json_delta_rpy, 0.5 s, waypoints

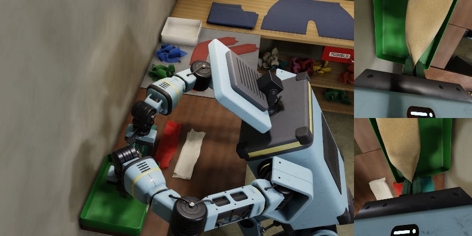R 585 62 136, 11 7 -99, 99 0 11, 3. L 586 263 134, 10 -6 -99, -99 0 -10, 5. Base. Camera 231 1203 1387, 13 -73 -67, -98 -20 3

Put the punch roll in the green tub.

{"right": {"position": {"x": 2.4, "y": 10.4, "z": -58.6}, "rotation": {"roll": 0.0, "pitch": 2.4, "yaw": 0.4}, "grip": 0.00}, "left": {"position": {"x": 0.6, "y": 11.6, "z": -58.9}, "rotation": {"roll": -0.3, "pitch": 2.3, "yaw": 0.0}, "grip": 0.00}, "base": {"forward": -0.1, "left": 0.0, "turn_left": 0.0}}
